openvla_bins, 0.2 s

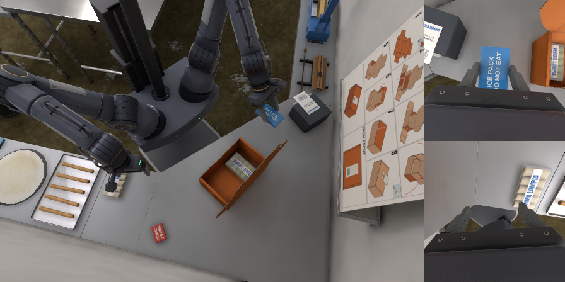R -279 114 868, 3 41 91, -100 4 2, 94. L 226 -105 936, 39 68 62, -70 66 -28, 57. Base. Camera 948, -2 -41 -91

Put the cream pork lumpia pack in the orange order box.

85 135 131 129 138 149 219 128 128 128 128 128 128 119 128 128 128
